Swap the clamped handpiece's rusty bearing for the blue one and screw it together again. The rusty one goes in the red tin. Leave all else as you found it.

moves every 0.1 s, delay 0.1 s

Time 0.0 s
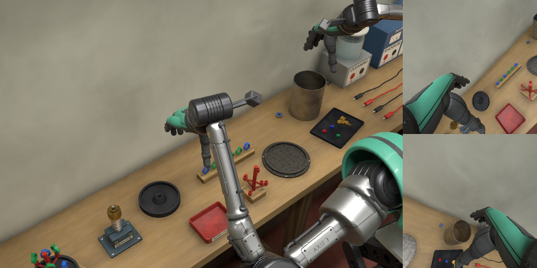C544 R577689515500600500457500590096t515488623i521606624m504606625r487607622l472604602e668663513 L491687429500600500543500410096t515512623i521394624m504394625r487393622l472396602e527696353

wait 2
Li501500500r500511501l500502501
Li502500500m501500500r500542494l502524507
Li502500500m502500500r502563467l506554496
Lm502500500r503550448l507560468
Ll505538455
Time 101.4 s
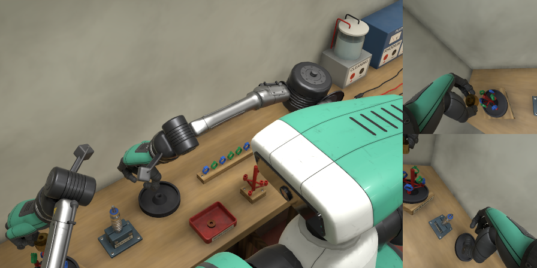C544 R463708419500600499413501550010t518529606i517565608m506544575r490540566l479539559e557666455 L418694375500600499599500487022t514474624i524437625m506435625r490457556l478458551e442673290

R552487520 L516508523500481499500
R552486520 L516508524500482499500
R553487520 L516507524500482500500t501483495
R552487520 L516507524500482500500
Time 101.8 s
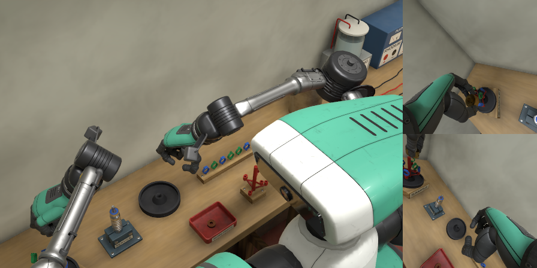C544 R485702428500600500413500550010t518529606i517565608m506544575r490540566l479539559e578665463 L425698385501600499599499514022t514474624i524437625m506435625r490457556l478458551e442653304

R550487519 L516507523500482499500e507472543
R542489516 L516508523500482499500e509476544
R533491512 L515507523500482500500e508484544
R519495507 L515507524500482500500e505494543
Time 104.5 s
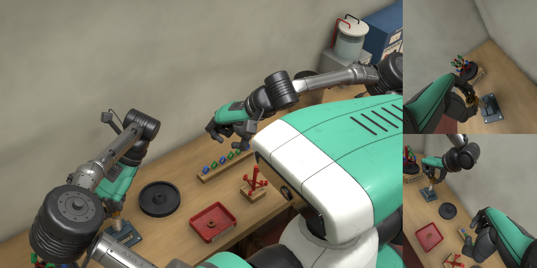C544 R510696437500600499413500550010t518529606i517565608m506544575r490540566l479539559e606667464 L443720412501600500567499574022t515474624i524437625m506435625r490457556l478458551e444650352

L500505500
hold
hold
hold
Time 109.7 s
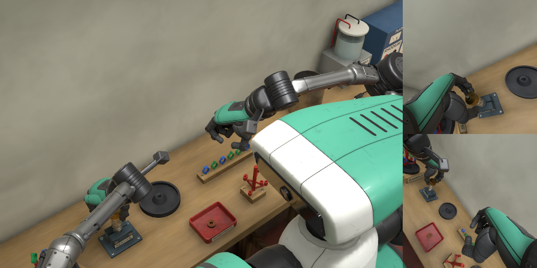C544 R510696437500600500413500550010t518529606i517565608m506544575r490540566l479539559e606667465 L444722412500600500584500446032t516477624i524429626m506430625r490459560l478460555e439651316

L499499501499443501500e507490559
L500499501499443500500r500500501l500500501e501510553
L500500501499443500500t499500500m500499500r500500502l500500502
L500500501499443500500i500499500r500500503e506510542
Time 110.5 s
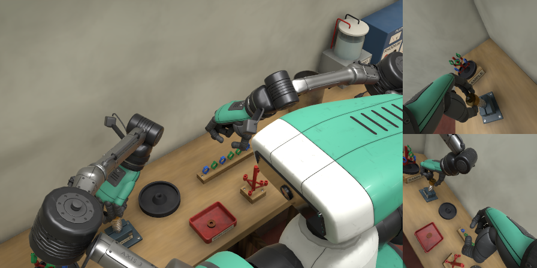C544 R510696437500600499413500550010t518529606i517565608m506544575r490540566l479539559e606667464 L444722412500600500567500574027t515475625i524434626m507432626r490460566l479461560e443652352

L501500500500508500500t500493499i499504499m500503499r500500499
L501500500500528500500t501485496i499508497m500507497r500500497l500500498e495499484
L501501499500546500500t501478493i498513496m499511496
L501500499500554499500t501477492i498513496m499512495r500500497l501500497
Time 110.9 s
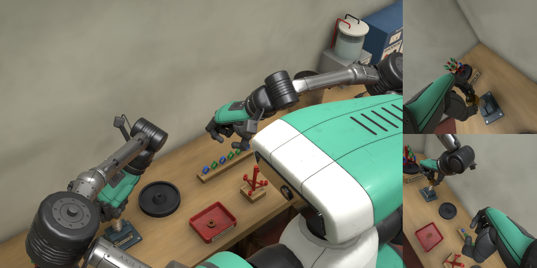C544 R511696437500600499413500550010t518529606i517565608m506544575r490540566l479539559e606667465 L444722412500600500585500553023t516472625i524434625m506434625r490460564l479461559e442652349

L501500499500556499500t501478493r500500497
L502501498500557500500i498513496l501499497e489512448
L502500498500557500500r500500497
L502500499500557499500l500500498
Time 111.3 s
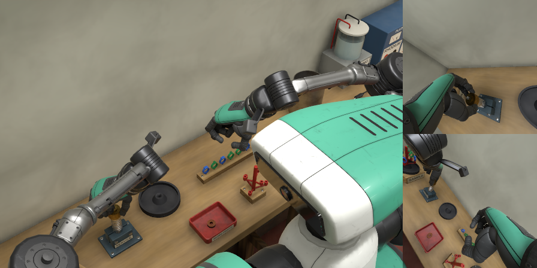C544 R510696437500600499413500550010t518529606i517565608m506544575r490540566l479539559e606668465 L444722412500600500597500474022t516471624i524434625m505434625r491460561l480461555e438653331

L503500499500556499500r499500497l500500498
L503500499501553500500e500532453
L502500499501550499500r500499498l500499498
L502500499501548499500
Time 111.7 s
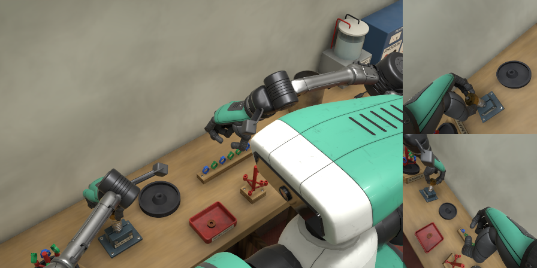C544 R510696437500600499413501550010t518529606i517565608m506544575r490540566l479539559e606667465 L443722412499600500549500413022t514471624i524434625m505433625r490460558l479460553e436664309

L502500499500546499500
L501500499500545499500r499499499l500499499
L501500500500545499500
L501500500500545499500e494501519
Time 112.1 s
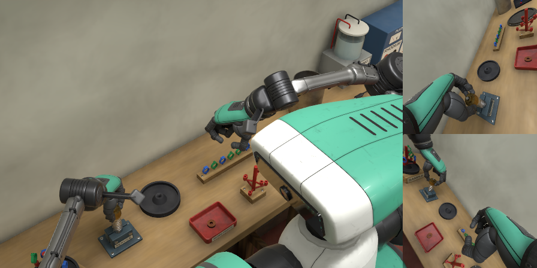C544 R510696437500600499413501550010t518529606i517565608m506544575r490540566l479539559e606667465 L443722412499600500483500401022t513471624i524435625m505434625r490459557l479459552e437669304

L500500500500549499500t505479493r500498499l500499499
L500500500500554499500e494490538
L500500500500556500500
L500499500500557500500
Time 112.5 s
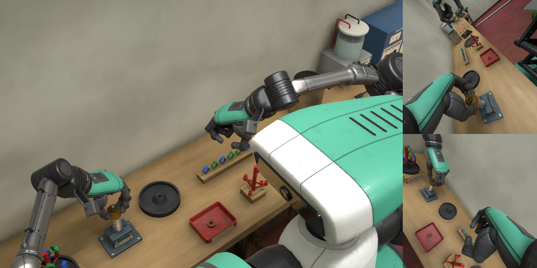C544 R510696437500600500413500550010t518529606i517565608m506544575r490540566l479539559e606667465 L443723412500600500421500438022t514472624i524436625m505435625r490457556l478458551e434667315

L500499500500557500500t503478492m501510496
L500499500500554500500
L500499500499536500500
L500499500499514500500
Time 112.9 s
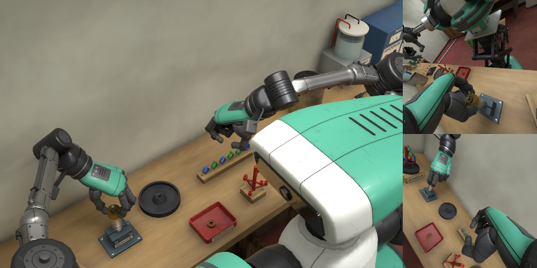C544 R510696437500600500413500550010t518529606i517565608m506544575r490540566l479539559e606668465 L443723412501600500401500512022t516473624i524436625m506435625r490457556l478458551e434665337

hold
hold
hold
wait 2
L500498499
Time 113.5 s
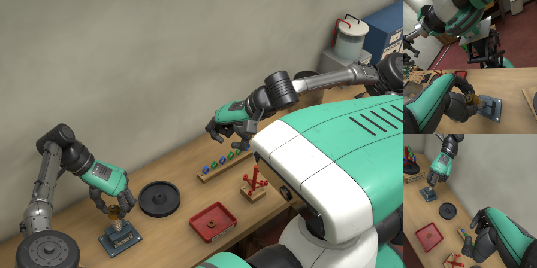C544 R510696437500600499413500550010t518529606i517565608m506544575r490540566l479539559e606668465 L443723412501600500402501518022t516473624i524436625m507435625r490457556l478458551e435665340

Lt501477493m499509497
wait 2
Lt501487497i499507498m500505498
Lt501499500i500501500m501501500
Lt501501500i500499500m501499500
L500499499500496500500t501501500i500498500m500499500
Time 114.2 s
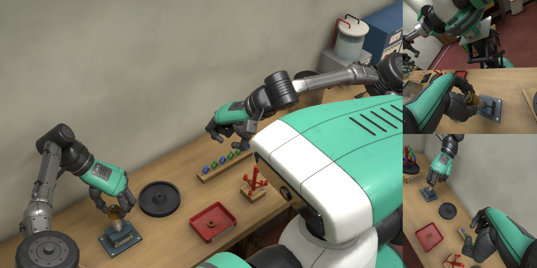C544 R510696437500600499413500550010t518529606i517565608m506544575r490540566l479539559e606668465 L443722412500600500402501517025t515474625i524435626m506434626r490457556l478458551e435665340

L500499499500477500500t500501499m500498499
L500500498500457501500t500502500i500498500m500498500e497496460
L500500498501446500500t500503500i500497500m500497500
L501499498501443500500
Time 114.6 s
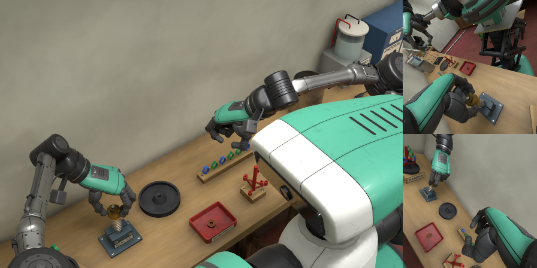C544 R510696437500600499413501550010t518529606i517565608m506544575r490540566l479539559e606668465 L443722412499600499403499476029t515476624i525432626m506431625r490457556l478458551e434664332

L502500499500443500500
L502500500501444500500i500499500r500500501l500500501
L502499500501449500500e507507463
L502499500501454500500r500501501l500501501
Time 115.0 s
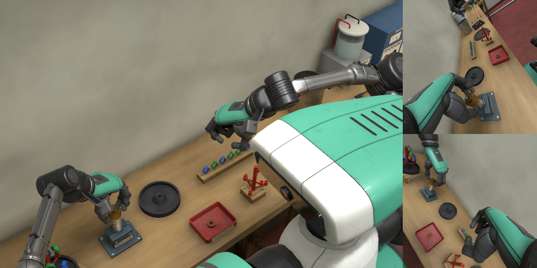C544 R510696437500600499413501550010t518529606i517565608m506544575r490540566l479539559e606667465 L443722411500600499452499412033t515478624i525430626m506430625r490457556l478458551e436664311

L501500500501457500500r500502504l500501501
L501499500501458500500i499500500r500502504l501502503
L501500500500458500500r500501504l501502503
L500500500499456500500
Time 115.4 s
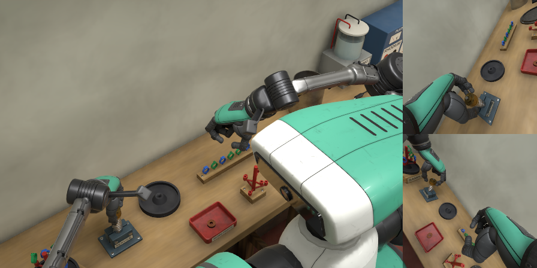C544 R510696437500600499413500550010t518529606i517565608m506544575r490540566l479539559e606668465 L444722411500600500513500401034t515478624i524430626m506429625r490459560l478460554e438664303

L500500500500454500500l500500502e501478523
L500500500500451500500
L500500500500447500500
L499500500499444501500
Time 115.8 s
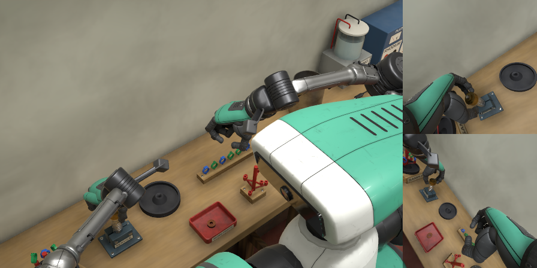C544 R510696437500600500413500550010t518529606i517565608m506544575r490540566l479539559e606667465 L444722411501600500573500432034t515478624i524429626m506428626r490459562l478460556e439655311

L499499501499443501500e509476560
L500499502500443501500t500499500e504497557
L500500501500444500500r500500501l501500501e503507552
L499501501500444500500r500500502l501500502
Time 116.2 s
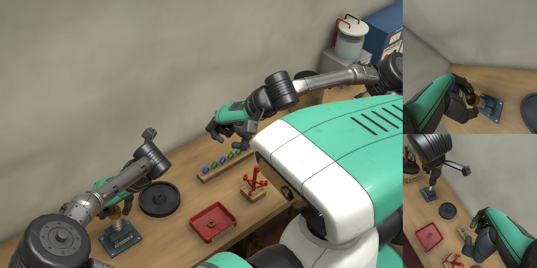C544 R511696437500600500413500550010t518529606i517565608m506544575r490540566l479539559e606667465 L444722412499600501600501507033t515478624i524429626m506429625r490459562l478460556e442646335

L499499501500443500500e506510541
L501499501500452500500t500496500i500505500m500504500r500501503l500501503e499521530
L501500500499474499500t500495500i500506500m500505500
L500500500500492499500t500495500i500506500m500505500r500500502
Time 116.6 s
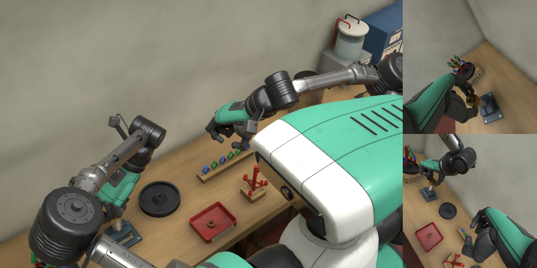C544 R511696437500600500413500550010t518529606i517565608m506544575r490540566l479539559e606667465 L444722412499600500569501572028t515475624i524432626m506432625r490460565l479461559e443651351

L500500499t500501500i500501500m500502500
L500500500500509500500t501493498i500504499m500503499r500500499l500500499
L500501500500530500500t501483495i499508497m500506497r500500497l501500497e495498483
L501500499500548500500t502476493i498512497m500510496
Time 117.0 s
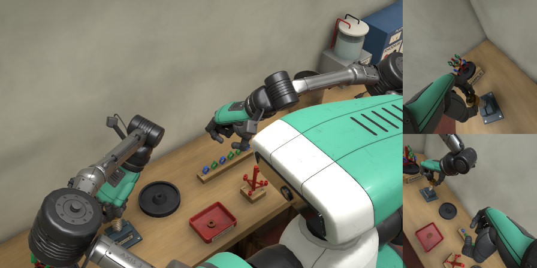C544 R511696437500600499413500550010t518529606i517565608m506544575r490540566l479539559e606667464 L444722412500600500575500566025t516474624i524434626m506434625r490460565l478461559e443652352

L501500498500555499500i498511496r500500497l501499497
L501500498500556499500t501478493i498512496r500500497l501499497e489505453
L501500499500557500500r500500497
L502500499500557500500r500500497l500500498
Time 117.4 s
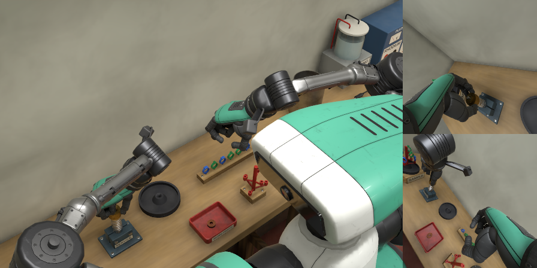C544 R510696437500600499413500550010t518529606i517565608m506544575r490540566l479539559e606667465 L444722412500600500600500493023t516472624i524434625m506434625r490460561l479460555e439652336

L502500498500556499500e494528442
L502500499501555499500t501480494m499511496r500499497l500500498
L502500499501553499500
L502500499501550499500
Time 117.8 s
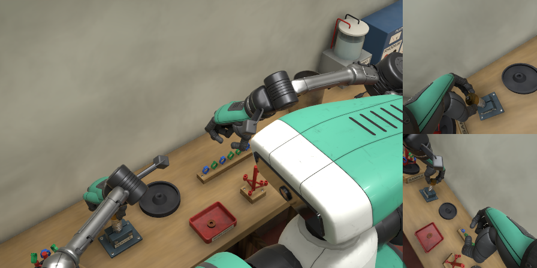C544 R510696437500600499413501550010t518529606i517565608m506544575r490540566l479539559e606668465 L443722412500600500563500422022t515471624i524434625m506433625r490459558l479460553e436662313

L502500499501548499500r499499499l500499499
L502500499500546499500
L501500499500545499500
L501500499500545499500t504480493r500499499l500499499e496503510
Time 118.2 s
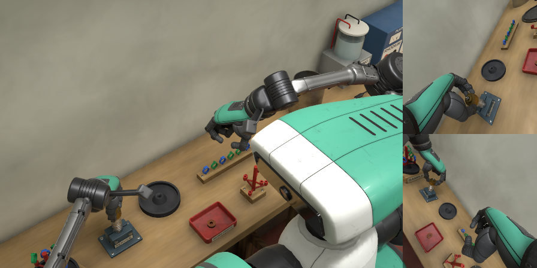C544 R510696437500600499413500550010t518529606i517565608m506544575r490540566l479539559e606667465 L443722411499600500498500400022t514471624i524434625m505433625r490459557l478459552e437668303

L500500499500546499500
L500500499500550499500
L500500500500554499500
L500500500499556499500
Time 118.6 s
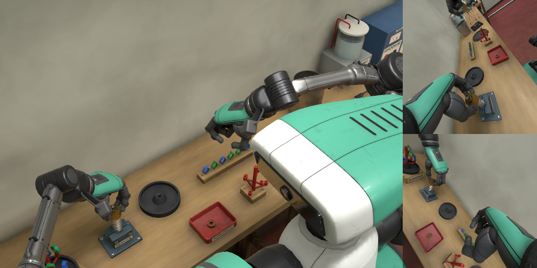C544 R510696437500600500413500550010t518529606i517565608m506544575r490540566l479539559e606667465 L443723411499600500434500425022t514471624i524434625m505434625r490458556l478458551e435668311

L500499500499557500500
L500499500500557500500
L500499500500552500500
L500499500500533500500
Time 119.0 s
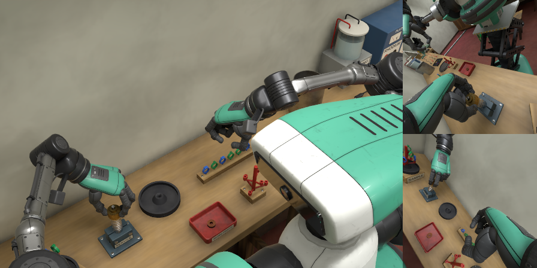C544 R510696437500600500413500550010t518529606i517565608m506544575r490540566l479539559e606667465 L443723412500600500400500498022t515472624i524435625m505434625r490458556l478458551e434666332

L500499499499513500500
L500499499
hold
Lt501484495i499509497m501507497
Lt500494499i500503499m500503499
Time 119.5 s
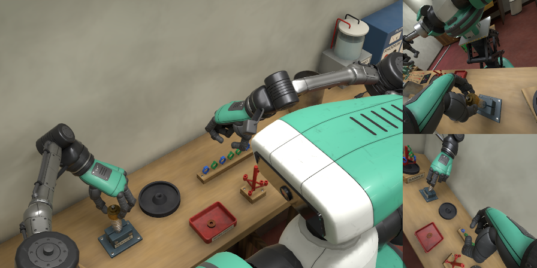C544 R510696437500600500413500550010t518529606i517565608m506544575r490540566l479539559e606667465 L443723412501600500402501518022t516472624i524435625m505435625r490458556l478458551e435665340

Lt500501500i500499500m500499500
L500499499501499500500t500501500i500499500
L500500499501495500500t500501500i500498500m500498500
L500500499500477500500t500502500i500498500m500498500
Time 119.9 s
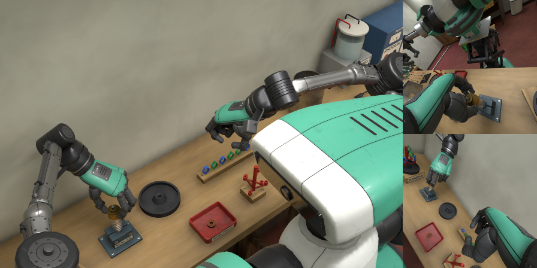C544 R510696437500600499413500550010t518529606i517565608m506544575r490540566l479539559e606667465 L443723412500600500402500517026t515474624i524433625m505433625r490458556l478458551e435665340

L501500499500457500500t501502500i500497500m500497500
L501499498500446500500
L501499498500444500500t500501500r500502503l500501504
L501499499501443500500m501499500r500502506l500501503
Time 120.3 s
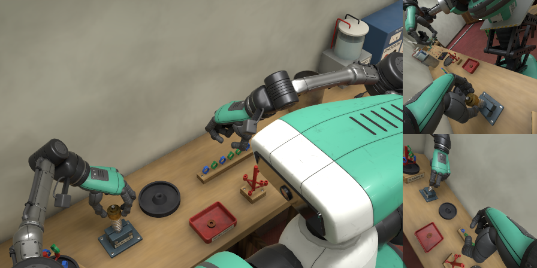C544 R510696437500600499413500550010t518529606i517565608m506544575r490540566l479539559e606667465 L443723412500600499406500466031t516476624i524430625m505430625r490458556l478458551e434666326

L502499500501444500500t499501500r500501505l501502506
L502499500501449500500r500500503
L502499500501454500500r500500502l501501504
L502499500501456500500r500500502
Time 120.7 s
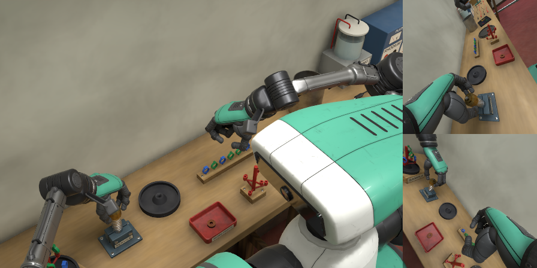C544 R510696437500600499413500550010t518529606i517565608m506544575r490540566l479539559e606667465 L443723411500600499459499409032t515477624i524430625m506429625r490460562l479461557e436666307

L501500501500456500500r500500502
L501500501500456500500r500500502
L500500500500455500500m500501500
L500500500500454500500r500500501e500479522
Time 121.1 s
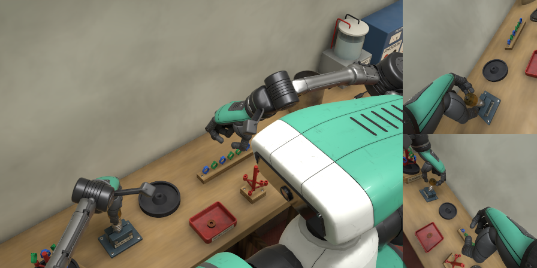C544 R510696437500600499413500550010t518529606i517565608m506544575r490540566l479539559e606667465 L444723411500600500522500402033t515477624i524430625m506428625r490460564l479461559e438663304

L500500500500451501500
L500500500499447501500
L499500501499444500500i499500500
L499499501500443500500e510476559
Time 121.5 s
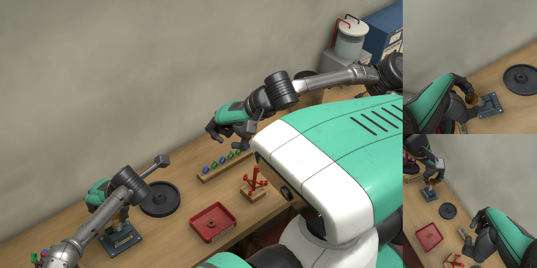C544 R510696437500600500413500550010t518529606i517565608m506544575r490540566l479539559e606667465 L444723411500600500581500441033t515477624i524429625m506428626r490460565l479461559e439652317

L499499501500443501500e509489557
L500499501500443501500
L500499501500443500500e510501548
L500499501500444500500r500500501e502517539
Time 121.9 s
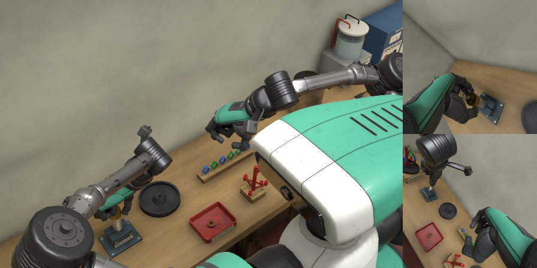C544 R510696437500600500413500550010t518529606i517565608m506544575r490540566l479539559e606667465 L444722412499600501598501520033t515477624i523429625m506429625r490460565l479461559e443645341

L500500501500454499500t500496500i500504500m500505500e495526526
L500501500499476499500
Lt500496500i500505500m500505500
Lt500501500i500505500m500501500
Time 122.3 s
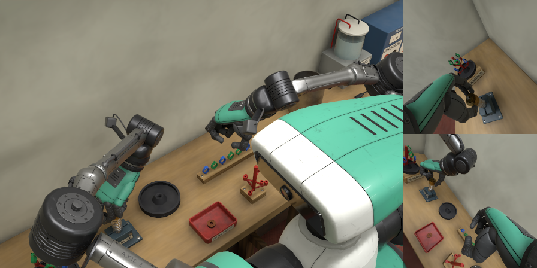C544 R510696437500600499413500550010t518529606i517565608m506544575r490540566l479539559e606667465 L444723412500600500568500573028t515475624i523432625m506433626r490460566l479461559e443652352

L501500500501511500500i500505500e496502492
L500500500500532500500t500492498i500503499m500504498r500500499
L501500499500549499500t501483496i499507498m500509497r500500497l500500498
L502500499500556499500t502476493i498511496m499511496
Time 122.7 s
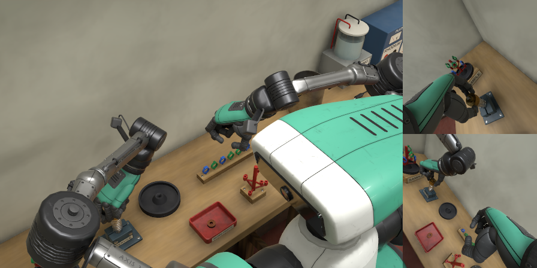C544 R510696437500600499413500550010t518529606i517565608m506544575r490540566l479539559e606668465 L444723412500600500581500558026t515475624i524434626m506434625r490460566l479461559e442652349

L502500499500556500500t501478493r500500497l501500497e488506452
L502500499500556500500i498513496m499511496r500500497
L502500499500557499500t500480494r500500497l501499498
L502500499501557499500r500500497l500500498
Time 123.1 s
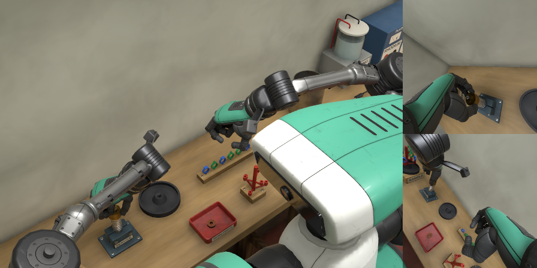C544 R510696437500600499413500550010t518529606i517565608m506544575r490540566l479539559e606667465 L444723412500600499598500481022t517471624i523433625m505435625r490460562l479461556e437654330

L503500499501556499500
L503500499501553499500t499481494r500499497l500500498e501532456
L503500499501550499500
L502500499501548499500
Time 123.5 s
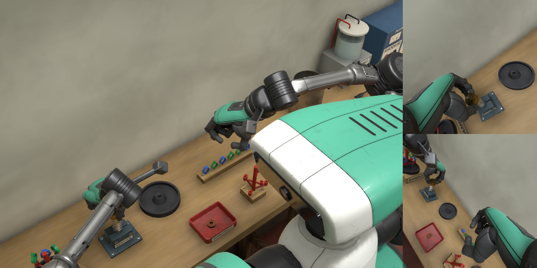C544 R510696437500600499413501550010t518529606i517565608m506544575r490540566l479539559e606667465 L443723412500600499554500416022t515471624i523433625m505434625r490460559l479461554e436665308

L502499499500546499500m501513495r499499498l500499499
L502499499500545499500
L501500499500545499500
L501500499500546499500i499512496r500499499l500499499
